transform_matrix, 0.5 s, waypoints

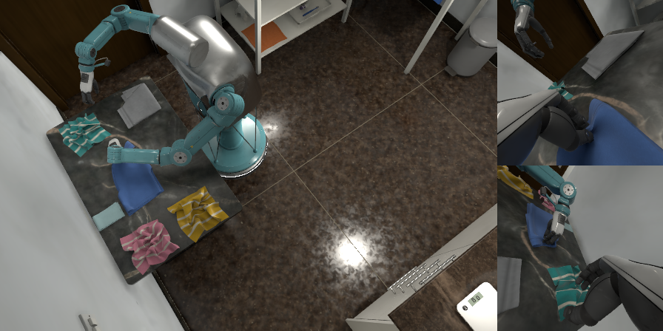R 531 -296 902, 9 0 -100, 76 64 7, 44, tips 15 17 124, 21 76 125, 4 77 125. L 573 -38 770, 0 -2 -100, 1 100 -2, 1, tips 17 -32 125, 21 -49 125, 8 -48 124. Base. Camera 464 939 2409, -19 -31 -93, -81 59 -3
right matrix: -0.642 0.761 0.094 0.531 0.765 0.644 0.001 -0.296 -0.060 0.073 -0.996 0.902; gripper: 0.044; thumb: 0.015 0.017 0.124; index: 0.021 0.076 0.125; middle: 0.004 0.077 0.125
left matrix: -1.000 0.007 0.003 0.573 0.007 1.000 -0.023 -0.038 -0.004 -0.023 -1.000 0.770; gripper: 0.001; thumb: 0.017 -0.032 0.125; index: 0.021 -0.049 0.125; middle: 0.008 -0.048 0.124
base: 0.000 0.000 0.000

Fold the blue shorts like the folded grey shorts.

right matrix: -0.642 0.761 0.094 0.531 0.765 0.644 0.001 -0.296 -0.060 0.072 -0.996 0.902; thumb: 0.015 0.018 0.124; middle: 0.004 0.076 0.125
left matrix: -1.000 0.007 0.000 0.572 0.007 1.000 -0.029 -0.035 0.000 -0.029 -1.000 0.773; gripper: 0.000; thumb: 0.020 -0.071 0.106; index: 0.018 -0.024 0.111; middle: 0.005 -0.038 0.118
